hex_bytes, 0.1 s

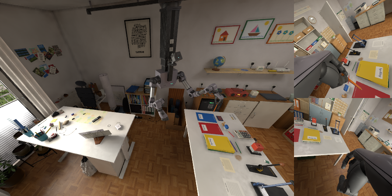R 163 891 826, 7 99 11, 58 6 -81, 8, tips 16 30 109, 22 63 110, 5 43 74, -11 40 66, -27 37 59. L 843 802 976, 5 100 -6, -64 7 77, 0, tips 15 -38 124, 21 -52 126, 5 -52 125, -12 -41 59, -28 -39 53. Base. Camera 1220, -3 57 82, 100 6 0

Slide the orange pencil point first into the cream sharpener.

800800800800800800E9B800800800800800800800800800800800800800800800800800800800800800FFF80080080080080080080080080080080080080080080085F985839
